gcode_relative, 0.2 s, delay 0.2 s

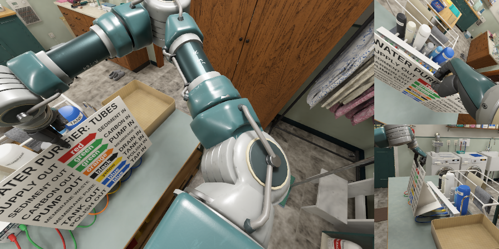R 491 -20 1241, -13 -1 -99, 99 5 -13, 0, tips 15 36 123, 23 48 124, 7 47 124, -10 43 56, -22 42 51. Base. Head -56 55. Camera 95 -64 1595, 32 -48 -82, -83 -55 0

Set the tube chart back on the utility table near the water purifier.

G91 G1 X3.4 Y34.7 Z-14.6 A-0.2 B0.2 C1.4 S0.0
M100 (thumb) -1.1 -1.0 0.0
M100 (middle) 0.2 -1.3 -0.8
